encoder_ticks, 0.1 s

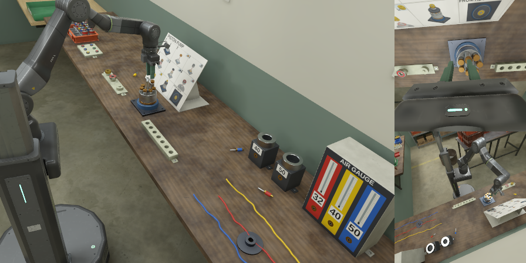R joints 63 51 54 0 75 15, 287 -602 166, 0 0 -100, -98 -21 0, 32. Torso joints 493. Base. Camera -1176 -236 911, 74 -33 -58, -35 -93 8
2770,2629,2660,2047,2902,2214,32,493,0,0,2048

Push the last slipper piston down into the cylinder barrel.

2772,2642,2674,2048,2876,2213,32,493,0,0,2048
